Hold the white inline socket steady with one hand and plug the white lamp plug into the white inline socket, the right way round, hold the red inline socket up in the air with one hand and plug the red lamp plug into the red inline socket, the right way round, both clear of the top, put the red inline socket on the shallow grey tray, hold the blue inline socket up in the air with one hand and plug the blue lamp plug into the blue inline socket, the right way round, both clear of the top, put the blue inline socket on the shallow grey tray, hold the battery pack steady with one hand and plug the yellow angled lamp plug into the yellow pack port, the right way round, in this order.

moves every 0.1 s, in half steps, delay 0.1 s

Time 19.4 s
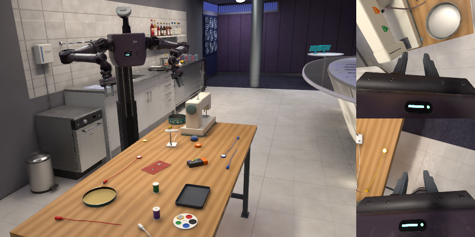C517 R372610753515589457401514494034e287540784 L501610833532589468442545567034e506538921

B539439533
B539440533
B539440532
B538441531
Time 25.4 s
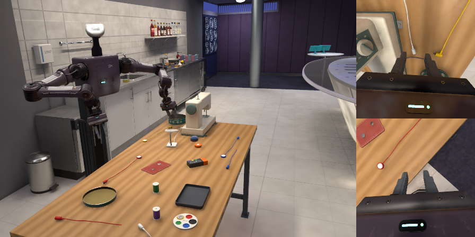C517 R386646643530589465410514458034e295576645 L489662771528594517413517547040e465573826

L536548524527496513500e526494418
L532544521521496508500e519496426
L523530514514498505500e511496449
L511518509506500503500e505498468
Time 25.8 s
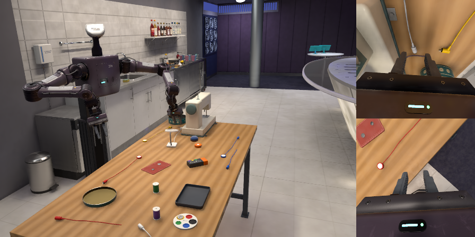C517 R386646643530589466410514458034e295576645 L497672776520591536411501546040e469571811

L504508504
hold
hold
hold
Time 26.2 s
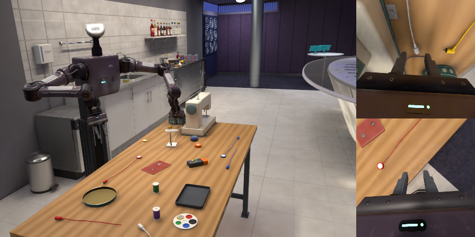C517 R386646643530589465410514458034e294575645 L498674776519591537411500546040e469571810

L501520508500498500494e501504488
L504538517e502504482
L504538517
L505528513
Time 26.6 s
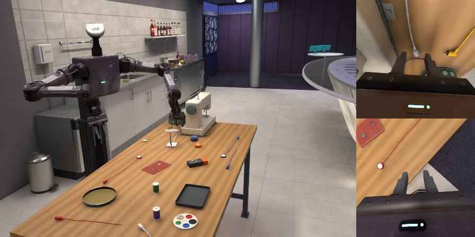C517 R386646643530589465410514458034e294575645 L499679778519591537411500545040e469572808

L503518510
L501510506
hold
hold
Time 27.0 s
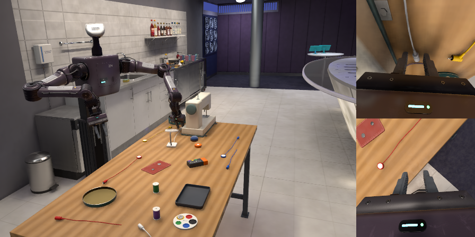C517 R386646643530589465410514458034e294575645 L500683780519591537411500545034e469573808

L498500502500500500466
hold
L500500502
hold
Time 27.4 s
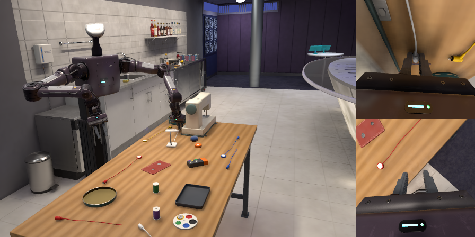C517 R386646643530589465410514458034e294575645 L500683780519591537411500545013e469573808

hold
hold
L486488497
L473474491500498500500
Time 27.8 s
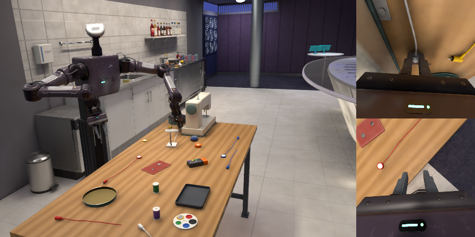C517 R386646643530589466410514458034e294575645 L499683779519591537411500545013e469573809

L457460486500492500500
L446454481500484500500e505472486
L446458481500472500500e509462469
L452466481502458500500e508468457
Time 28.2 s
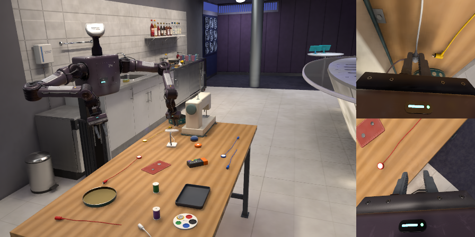C517 R386646643530589465410514458034e295576645 L488674776514591539406501533013e470567807

L458474482502450500500e504468458
L459476484500446502500e504466460
L459480484500444502500e502466464
L462480482500444500500e501476474
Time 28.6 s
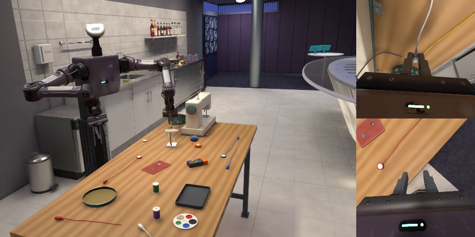C517 R386646643530589466410514458034e295576645 L479669771497591542400500493013e471560799

L462480480500444500500e500482484
L462482480500444500500e499490492
L462484478500446500500e500500502
L464484476500446500500e503500510
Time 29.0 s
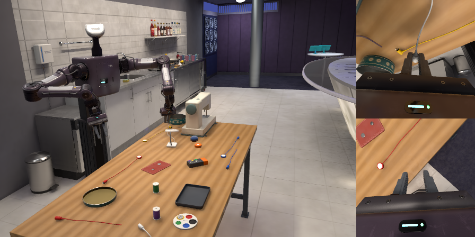C517 R386646643530589466410514458034e294576645 L471665766480591537412500452013e471557798

L464486478500444500500e499494508
L464486474498444500500e500496518
L466488475498446502500e500504524
L468490475500444502500
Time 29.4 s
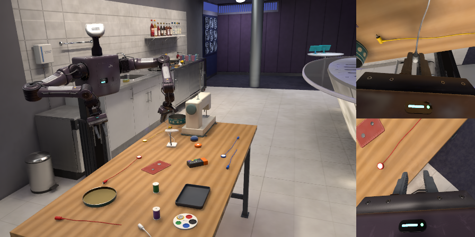C517 R386646643530589466410514458034e294576645 L463662760467591525440500420013e471556803

L471490473500444500500
L471492473500446500500
L473492473500444500500
L475494473500444500500
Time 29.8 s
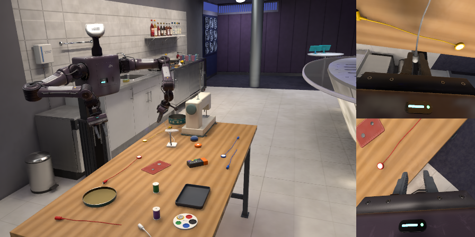C517 R386646643530589466410514458034e294576645 L457660754459591509480501402013e470560811

L477496474498446500500
L480496476498448500500
L486496480500458500500
L491498487500472500500
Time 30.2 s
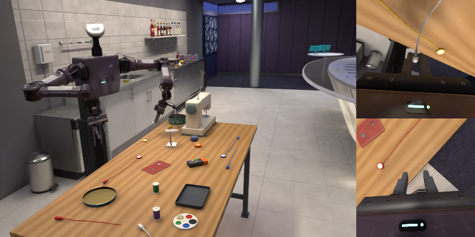C517 R386646643530589465410514458034e294576645 L453659748459591493518500402013e468563819

hold
L498498500500496500500
L498498500
hold
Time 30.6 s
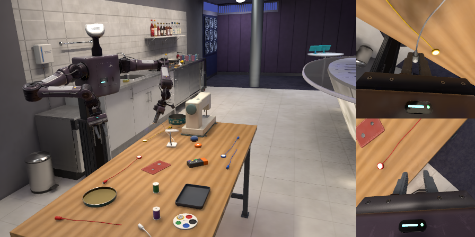C517 R386646643530589466410514458034e295576645 L452659747460591490524500403013e468563821

hold
B500497502
B501493504
B503487507
B504482510
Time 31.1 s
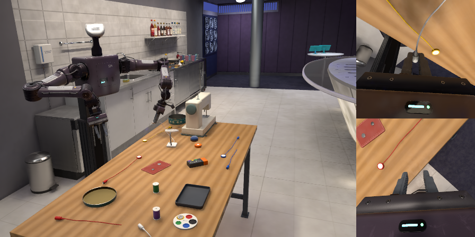C517 R386646642530589466411513457034e295576641 L452659747460591490524500403013e466563819

B504477513
B505472516
B506467519
B507463521
